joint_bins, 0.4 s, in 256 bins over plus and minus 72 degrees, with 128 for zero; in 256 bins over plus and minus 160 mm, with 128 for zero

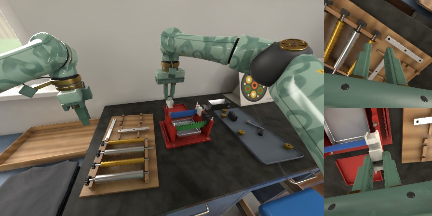R joints 124 19 -107 64 152 -114 78, 587 -141 1112, 0 0 -100, -4 100 0, 16. L joints 109 35 -81 88 150 -134 31, 517 184 1096, -4 0 -100, 97 26 -4, 22. Torso joints 294. Base. Head -12 34. Camera 170 -18 1348, 81 -18 -57, -21 -98 0

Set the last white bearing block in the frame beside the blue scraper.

125 128 127 130 124 133 130 1 128 128 128 128 128 128 128 51 128 128 128 128 128 128
